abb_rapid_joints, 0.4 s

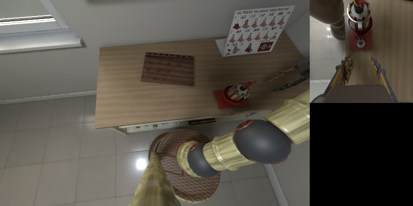R joints 41 29 17 66 7 80 -153, 534 -400 172, -8 23 -97, 94 34 0, 55. Torso joints 174. Base. Camera 32 198 780, 35 9 -93, 23 -97 0
MoveAbsJ [41.4,29.0,17.4,66.3,7.0,79.9,-153.4], vmax, fine, tool0;
g_MoveTo 55.4;
Set_torso [173.7];
Set_base [0.0,0.0,0.0];

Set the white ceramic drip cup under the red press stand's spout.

MoveAbsJ [41.9,30.5,15.9,63.7,6.8,82.2,-153.4], vmax, fine, tool0;
Set_base [0.0,0.1,0.0];
